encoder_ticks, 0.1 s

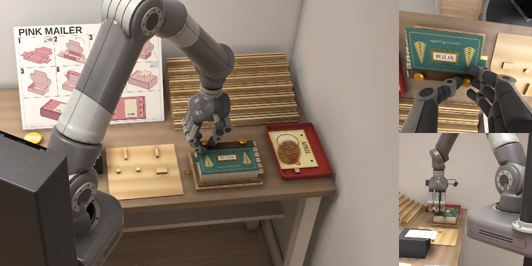R joints 14 29 -2 111 -11 47 -156, 548 -137 84, 0 0 -100, -59 81 0, 17, tips 0 -19 175, 30 14 176, 0 21 178, -30 14 177. Torso joints 687. Base. Camera -728 -589 1363, 69 26 -68, 40 -91 6
2211,2374,2028,3306,1923,2587,277,17,0,-19,175,30,14,176,0,21,178,-30,14,177,687,0,0,2048

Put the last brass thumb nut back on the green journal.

2162,2376,1971,3309,1966,2586,499,1,0,-15,174,30,14,176,0,13,176,-30,14,177,687,0,0,2048
